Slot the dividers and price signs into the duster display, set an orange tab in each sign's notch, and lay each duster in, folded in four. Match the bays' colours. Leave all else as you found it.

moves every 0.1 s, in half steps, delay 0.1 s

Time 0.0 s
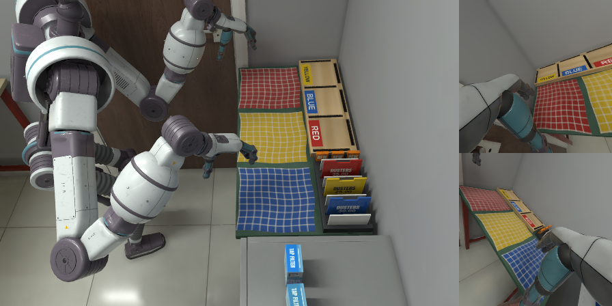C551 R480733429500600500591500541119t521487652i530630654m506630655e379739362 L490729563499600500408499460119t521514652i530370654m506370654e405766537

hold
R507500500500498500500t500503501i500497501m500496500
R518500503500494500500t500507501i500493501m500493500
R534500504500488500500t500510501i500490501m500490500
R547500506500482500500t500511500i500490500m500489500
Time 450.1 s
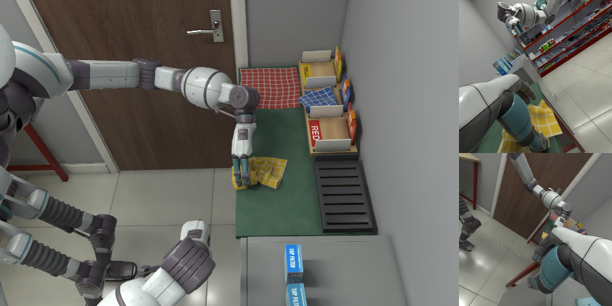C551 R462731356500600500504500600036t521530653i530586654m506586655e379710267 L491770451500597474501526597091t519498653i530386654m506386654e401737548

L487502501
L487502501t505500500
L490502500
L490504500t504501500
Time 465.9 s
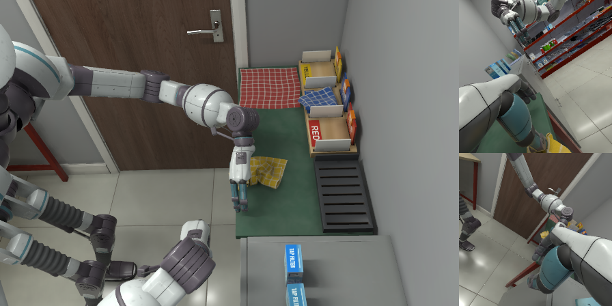C551 R462731356500600500504500600036t521530653i530586654m506586655e379710267 L489769426500597474501526597092t519498653i530386654m506386654e408742535

L487504501t503500500
L488504499
L488504499t504500500
L487504501
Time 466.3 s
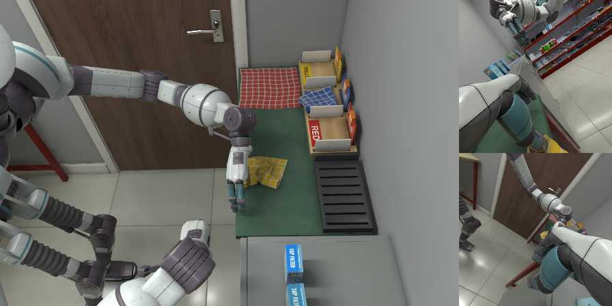C551 R462731356500600500504500600036t521530653i530586654m506586655e379710267 L486769426500597474501526597092t519498653i530386654m506386654e407743536

L487504501t504500500
L488504499
Lt505501501
hold
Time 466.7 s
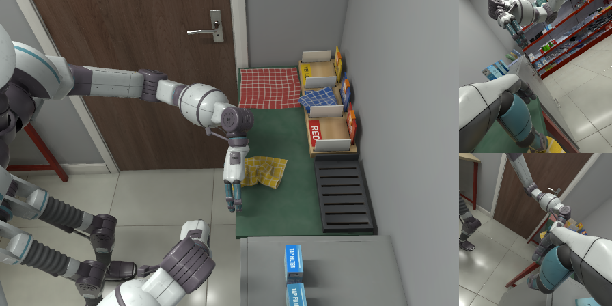C551 R462731356500600500504500600036t521530653i530586654m506586655e379710267 L484770426500597474501526597091t521498653i530386654m506386654e406743537

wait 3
L498504499
L496506499t501501500
hold
L496508499
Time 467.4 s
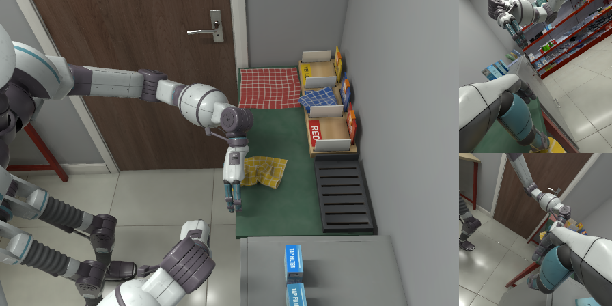C551 R462731356500600500504500600036t521530653i530586654m506586655e379710267 L484770426500597474501526597091t522498654i530386654m506386654e406743538

L496508499
L494510501
L494510501
L496510499
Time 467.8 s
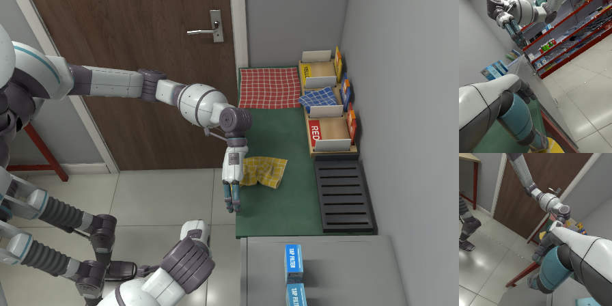C551 R462731356500600500504500600036t521530653i530586654m506586655e379710267 L483770426500597475501525597091t520498654i530386654m506386654e405743538

L494510498t504502499
L493512500
hold
L494510501t505502500
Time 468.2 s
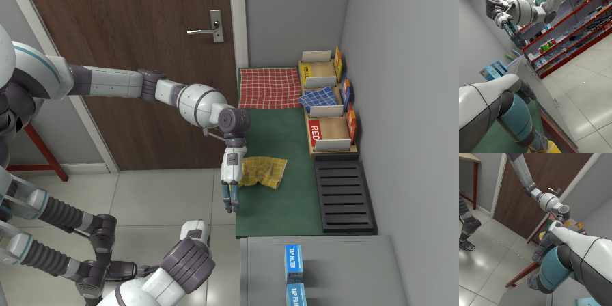C551 R462731356500600500504500600036t521530653i530586654m506586655e379710267 L482770426500597475501525597091t519498653i530386654m506386654e405743538

L496504499t500500501
L497502500t498499500
Lt498499500
L500502500
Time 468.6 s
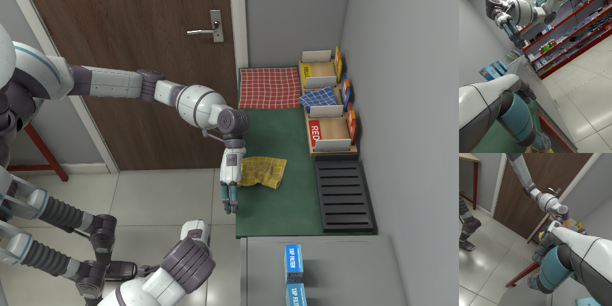C551 R462731357500600500504500600036t521530653i530586654m506586655e379710267 L481772426500596474501526596093t523499653i530386654m506386654e403744539

hold
hold
L497492498
L495484497t499502500i500498500m500498500
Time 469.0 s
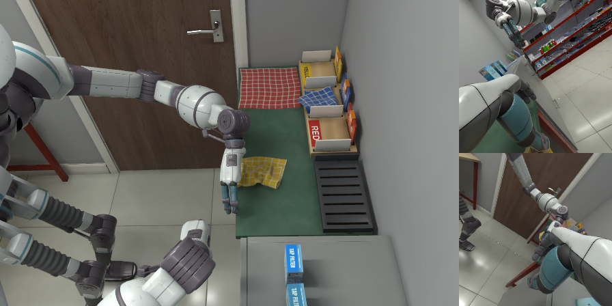C551 R462731356500600500504500600036t521530653i530586654m506586655e379710267 L481772426500596474501526596092t522499653i530386654m506386654e403744539

L491476499500496500500
L487474501498492499500i500498500
L484474506494488498500
L480478511491484499500
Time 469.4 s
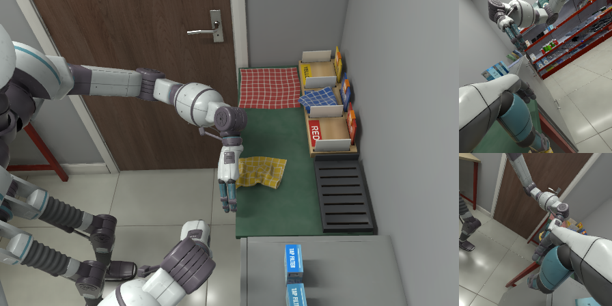C551 R462731356500600500504500600036t521530653i530586654m506586655e379710267 L480768426501596473498527596096t521500653i530384654m506384654e403743541

L479484519490478497500
L479488522487474498500
L478490524485474497500
L478492524485474497500
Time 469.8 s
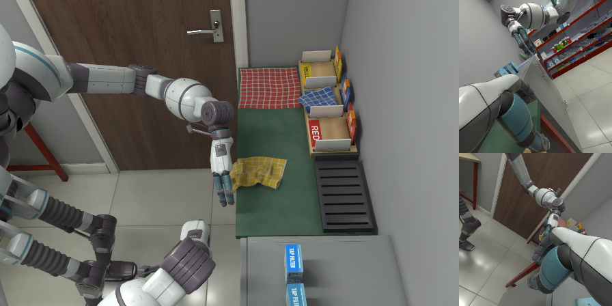C551 R462731356500600500504500600036t521530653i530586654m506586655e379710267 L476764429507594467483534593096t521501653i530384654m506384654e393744548

L478492524485472497500
L479494522486472495500
L481496521486474492500
L483498520486476492500
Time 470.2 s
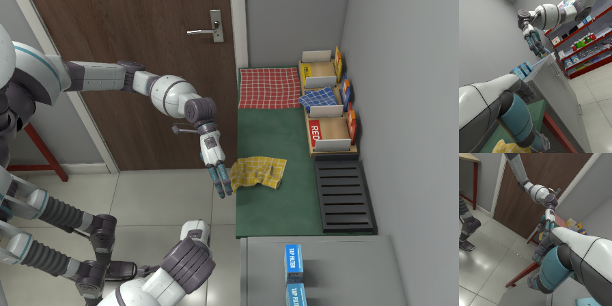C551 R462731356500600500504500600036t521530653i530586654m506586655e379710267 L472761434517590460466544584096t521501653i530384654m506384654e379746557

L483504520487476491500
L484506518486476488500
L486508517485476487500
L487506515486476485500
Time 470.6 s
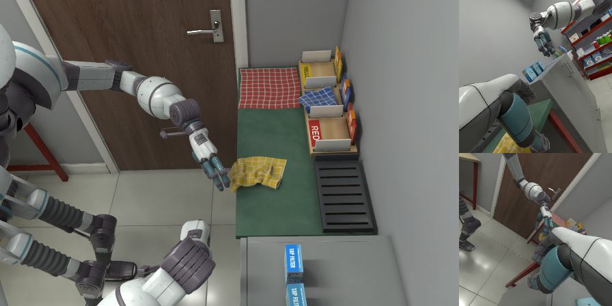C551 R462731356500600500504500600036t521530653i530586654m506586655e379710267 L469762438531584455456554571096t521501653i530384654m506384654e364748561

L487508515488474486500
L488508516488474486500
L488510516488476486500
L488510516488476486500
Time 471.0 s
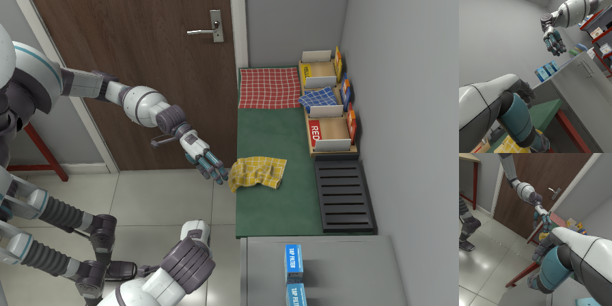C551 R462731356500600500504500600036t521530653i530586654m506586655e379710267 L467763441547576454450565557096t521501653i530384654m506384654e346759556

L488510516488474486500
L488510516488474486500
L488510516488474486500
L490512515488474486500
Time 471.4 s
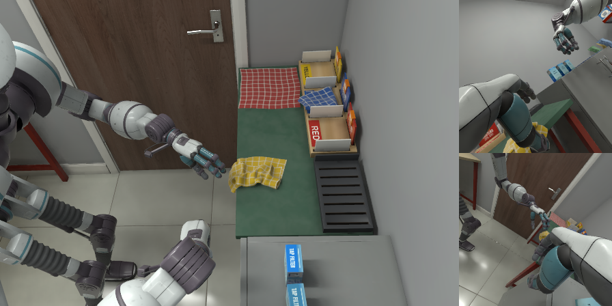C551 R462731357500600500504500600036t521530653i530586654m506586655e379710267 L464764445562566457448575541096t521501653i530384654m506384654e326771542

L492516511489474485500
L493518510490476483500
L495522507492478480500
L495526504493478478500
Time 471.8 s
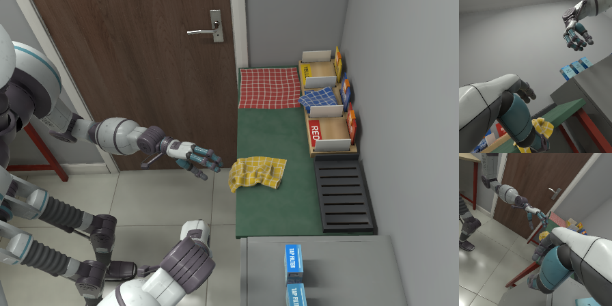C551 R462731356500600500504500600036t521530653i530586654m506586655e379710267 L463766448575555464451584525096t521501653i530384654m506384654e308780522

L495528504493478478500
L498526503493480478500
L498528503493480478500
L498528503493480478500
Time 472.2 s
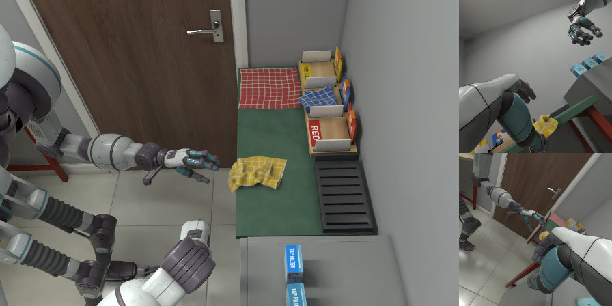C551 R462731356500600500504500600036t521530653i530586654m506586655e379710267 L462771450588540474462592513096t521501653i530384654m506384654e299783507

L496524502494482481500
L499520502494484484500
L499516502495488487500
L500512503497492490500
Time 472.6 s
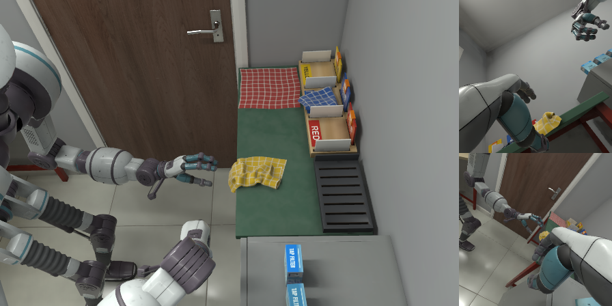C551 R462731356500600500504500600036t521530653i530586654m506586655e379710267 L462776451595525484475597505096t521501653i530384654m506384654e295785495

L502506501
hold
hold
hold
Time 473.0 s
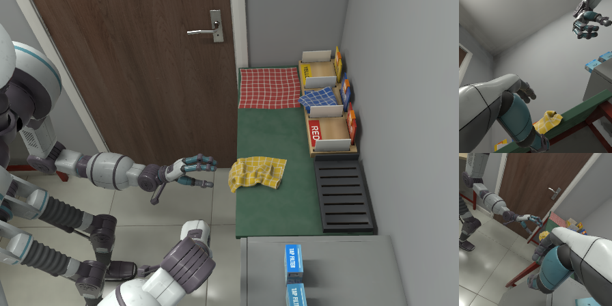C551 R462731356500600500504500600036t521530653i530586654m506586655e379710267 L462777451597521488479598503096t521501653i530384654m506384654e296785492

L503502500
L507504500500498500500
L514506500
L519506501500498500500
L524508500500498503500
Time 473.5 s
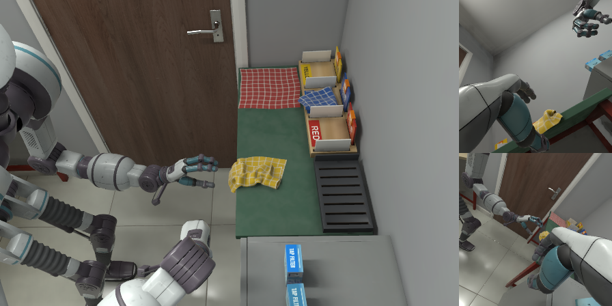C551 R462731356500600500504500600036t521530653i530586654m506586655e379710267 L463778451597521488479598502096t521501653i530384654m506384654e297786491

L526510499500496503500
L526508499
L526506501500498500500
L528506502
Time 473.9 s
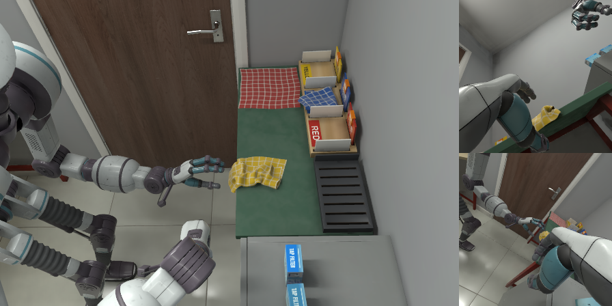C551 R462731356500600500504500600036t521530653i530586654m506586655e379710267 L469780451597522490478598502096t521501653i530384654m506384654e301787487

L527506500
L528506498
L528504498
L527504500
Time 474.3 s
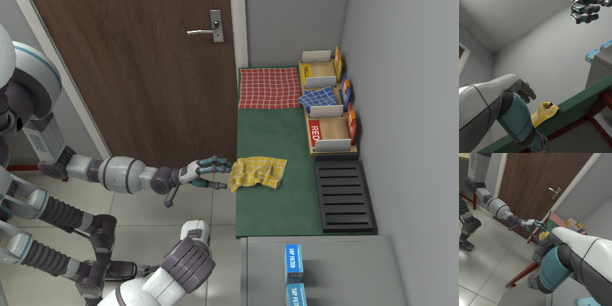C551 R462731357500600500504500600036t521530653i530586654m506586655e379710267 L475781451597522491478598502096t521501653i530384654m506384654e307789487

L527504500
L523504499
L520502499
L516502499
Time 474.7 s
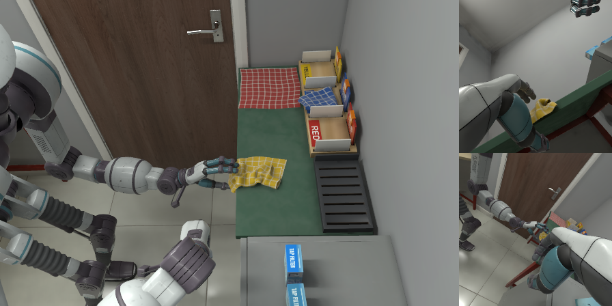C551 R462731356500600500504500600036t521530653i530586654m506586655e379710267 L481782451597522491478598502096t521501653i530384654m506384654e313790486

L513502499
hold
hold
hold
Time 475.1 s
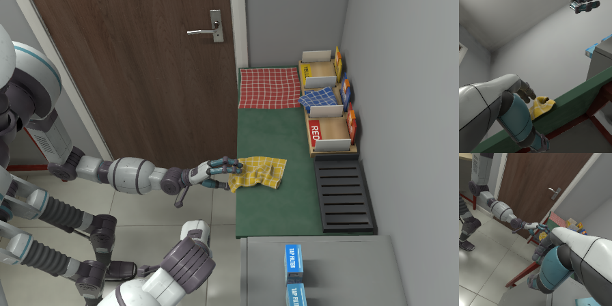C551 R462731356500600500504500600036t521530653i530586654m506586655e379710267 L483782451597522491478598502096t521501653i530384654m506384654e315790486

L503496500500498503500t500494500i500504500m500504500
L506494499t500493500i500506500m500505500
L506494499t500493500m500505500
L504496501t500494500i500506500m500505500
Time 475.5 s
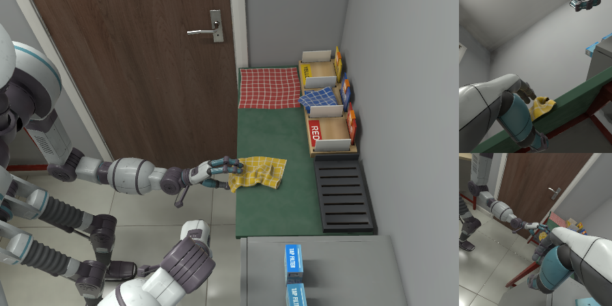C551 R462731356500600500504500600036t521530653i530586654m506586655e379710267 L484782451597523492477597502089t521496653i530387654m506387654e315791484

L504496501t500494500i500506500m500505500
L504496501t500494500i500506500m500505500
L503494500t500495500i500505500m500505500
Lt500495500i500505500m500505500
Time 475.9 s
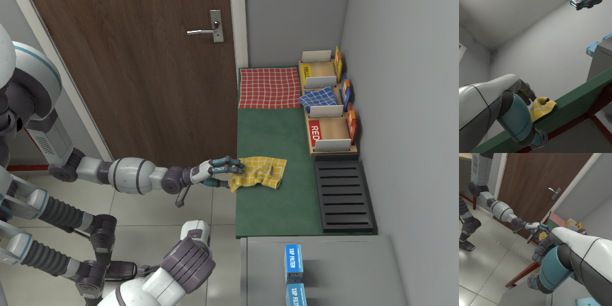C551 R462731357500600500504500600036t521530653i530586654m506586655e379710267 L485781451597523492477597502075t521489653i530395654m506393654e316791484

L498496499t500496500i500505500m500505500
Lt500496500i500505500m499505500
L499498502t500496500i500505500m499505500
L499498502t500496500i500505500m500505500
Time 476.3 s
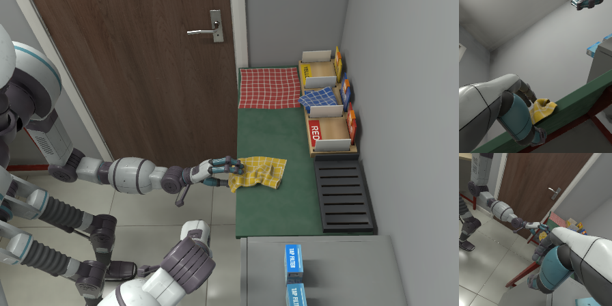C551 R462731356500600500504500600036t521530653i530586654m506586655e379710267 L485780451597523492477597502064t521484653i530401654m506399654e316791484

L496498499t500496500i500505500m500505500
L493498500t500496500i500505500m500505500
L492498501i500505500m500505500
L490498500t500497500i500505500m500505500
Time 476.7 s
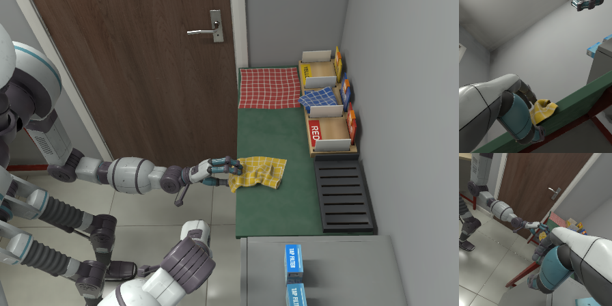C551 R462731356500600500504500600036t521530653i530586654m506586655e379710267 L484779451597523492477597502053t521479653i529407654m506405654e315791484

L488498499t500497500i500505500m500505500
L488496499t500496500i500505500m500505500
L489496502i500505500m500505500
L492498501t500496500i500505500m500505500
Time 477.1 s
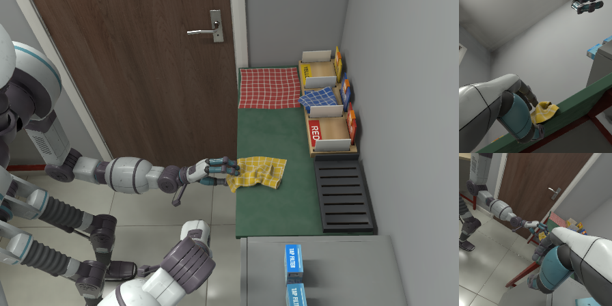C551 R462731356500600500504500600036t521530653i530586654m506586655e379710267 L482779451597523492477597502043t521476653i529413654m506412654e313790484

L494500501t500496500i500505500m500505500
L497498500i500505500m500505500
L497496500t500496500i500505500m500505500
L498496499t500496500i500505500m500505500
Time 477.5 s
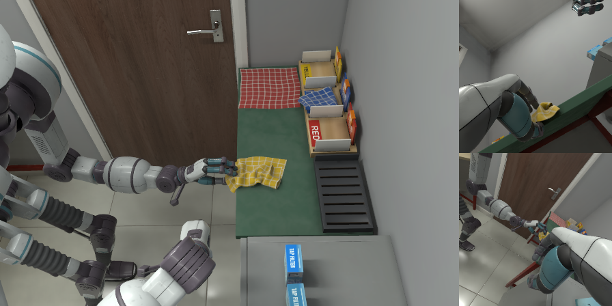C551 R462731356500600500504500600036t521530653i530586654m506586655e379710267 L480778451597523492477597502032t522472653i529419655m506418654e312790484

L498496499t500496500i500505500m500505500
L500494500t500496500i500505500m500505500
L500494500t500496500i500505500m500505500
L500494500t500496500i500505500m500505500
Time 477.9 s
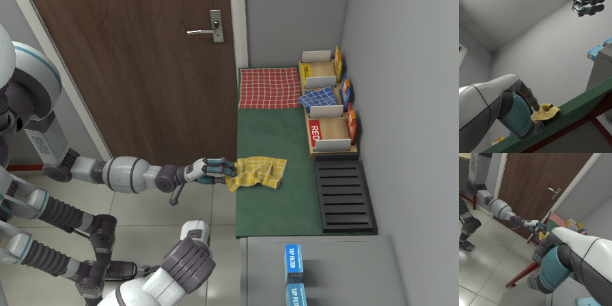C551 R462731356500600500504500600036t521530653i530586654m506586655e379710267 L480777451597523492477597502022t522467653i529425655m506424654e311790484

L500496500t500495500i500505500m500505500
L500496500i500506500m500505500
Lt500495500i500506500m500505500
L500498500t499495500i500506500m500505500
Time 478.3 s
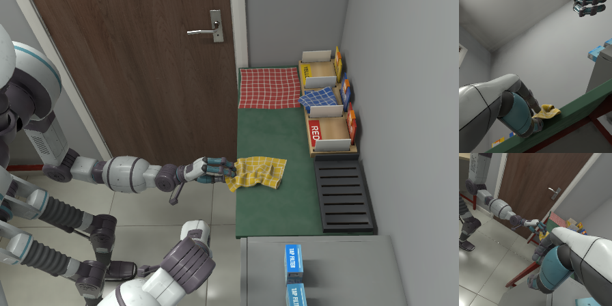C551 R462731356500600500504500600036t521530653i530586654m506586655e379710267 L480776451597523492477597502011t522462653i529432655m506430654e311790483

L500498500i500506499m500505500
Lt500495500m500505500
Lt500495500m500505500
Lt500495500
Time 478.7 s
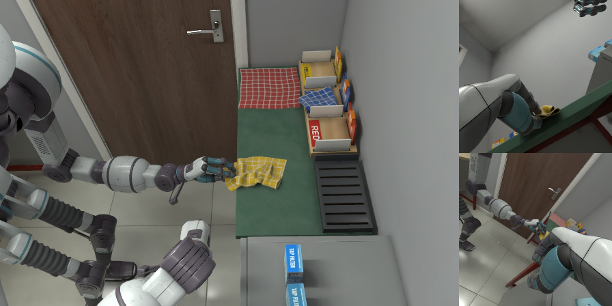C551 R462731356500600500504500600036t521530653i530586654m506586655e379710267 L480776451597523492477597502000t521457653i529438655m506437655e311790483

Lt500494500
Lt500493499
Lt501493498i500504499m500502499
Lt502484495i500511496m501505497
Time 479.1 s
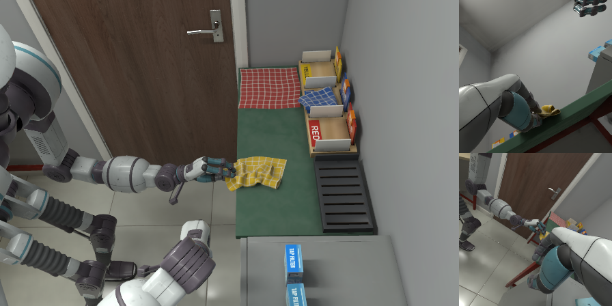C551 R462731356500600500504500600036t521530653i530586654m506586655e379710267 L480776451597523492477597502000t521455654i530436655m506439655e311790483

Lt503476491i499517493m501508495
Lt503474490i499518492m501508495
hold
hold
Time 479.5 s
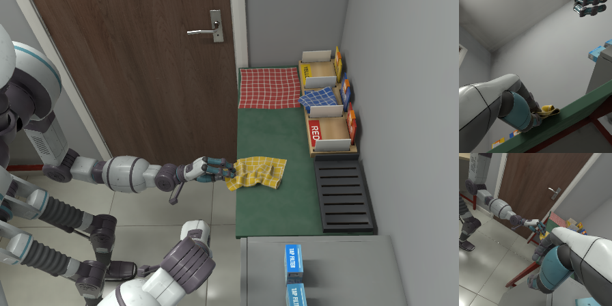C551 R462731356500600500504500600036t521530653i530586654m506586655e379710267 L480776451597523492477597502000t521454654i531438655m506439654e311790483

L499498502i494514494
L497498500
L494500501
L493500500i499516493
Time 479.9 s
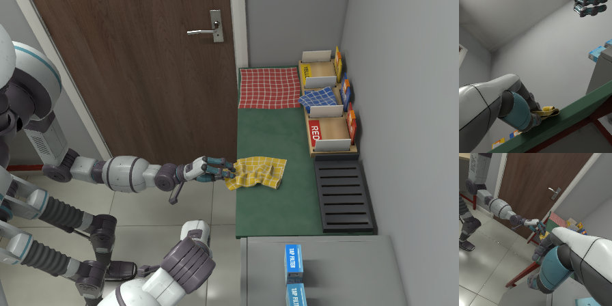C551 R462731356500600500504500600036t521530653i530586654m506586655e379710267 L480776451597523492477597502000t519453653i529439654m506439654e311790483

L492498501500500500500
L492496501
L490500500
L490500500
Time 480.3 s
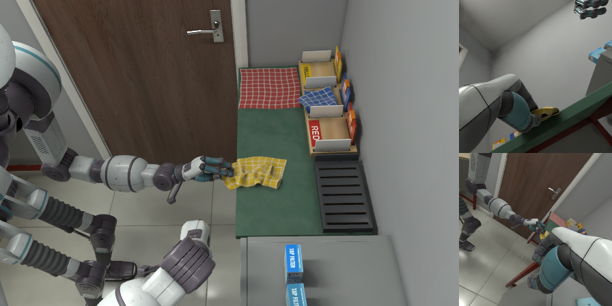C551 R462731357500600500504500600036t521530653i530586654m506586655e379710267 L478775451597523491477597502000t519453653i526438654m506438655e309790484

L490498500
L492498501
L492498501
L493500500
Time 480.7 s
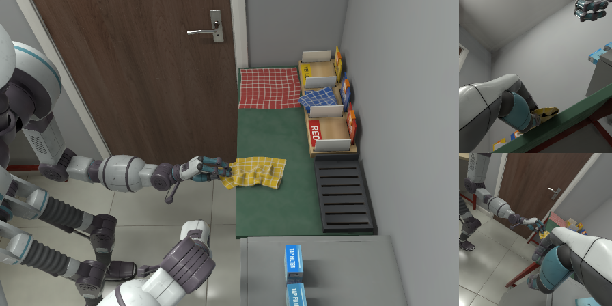C551 R462731356500600500504500600036t521530653i530586654m506586655e379710267 L476775452597523491477597502000t519453653i526438654m506438655e307789484

L494500501
hold
L497500500
hold
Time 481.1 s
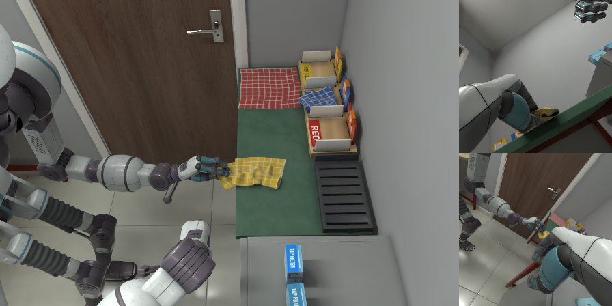C551 R462731356500600500504500600036t521530653i530586654m506586655e379710267 L475775452597523491477597502000t519453653i526438654m506438655e306789484

hold
hold
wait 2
L500500500500502497500
Lt504485495i503508497m500500499
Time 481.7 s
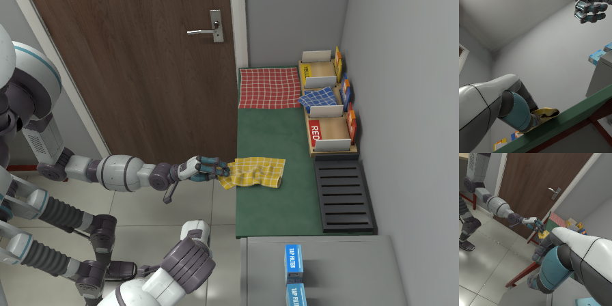C551 R462731356500600500504500600036t521530653i530586654m506586655e379710267 L474775452597523491477597502000t519453653i526438654m506438655e306789484

Lt503510500i502479503m500485500
L500502500t502531501i503461502m500463501
Lt502537501i501464500m500461500
L500504500t500527500i501480498
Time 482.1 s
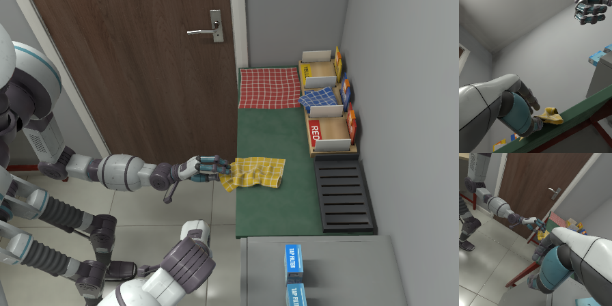C551 R462731356500600500504500600036t521530653i530586654m506586655e379710267 L474775452597522490478598502037t521470654i529412657m506414656e306789486

Lt500511499i500490498
L500504500m500497500
L500506500
L500508500
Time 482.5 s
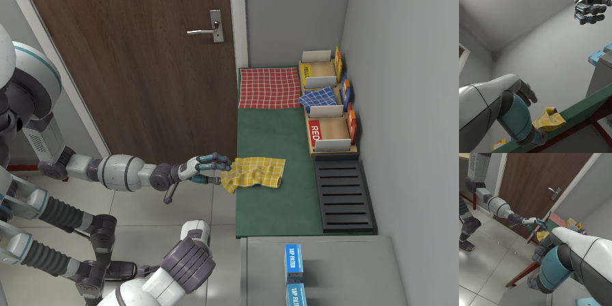C551 R462731356500600500504500600036t521530653i530586654m506586655e379710267 L474776452597522490478598502072t521488653i530396655m506396654e306789486

L500508500
L502508501
L502508501
L502508501
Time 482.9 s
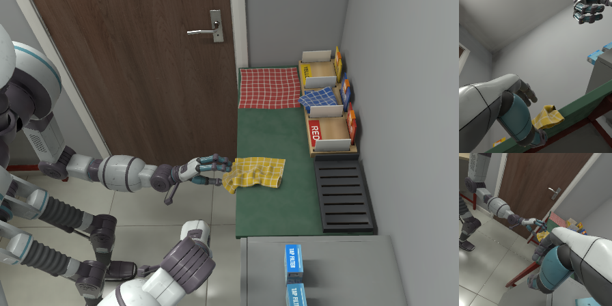C551 R462731356500600500504500600036t521530653i530586654m506586655e379710267 L475778452597522490478598502072t521489653i530396655m506396655e307789487

L503510500
L504510501
L506510502
L508508503
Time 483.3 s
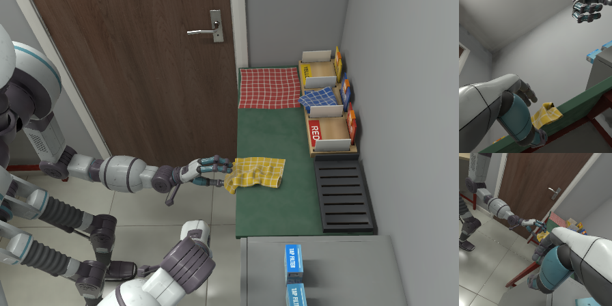C551 R462731356500600500504500600036t521530653i530586654m506586655e379710267 L475780452597522490478598502072t521489653i530396655m506396655e307789487

L510508503
L512510501
L512510501
L513508502
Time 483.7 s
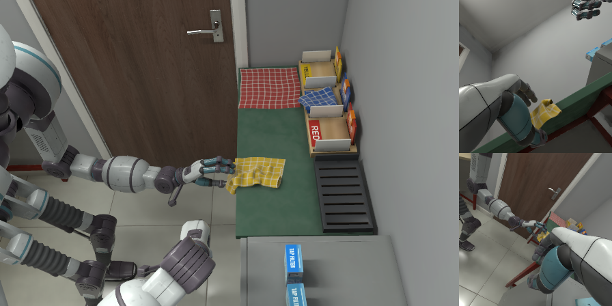C551 R462731356500600500504500600036t521530653i530586654m506586655e379710267 L478782453597522490478598502072t521489653i530396655m506396655e310789487

L513506502
L513506502
L514506500
L513504499
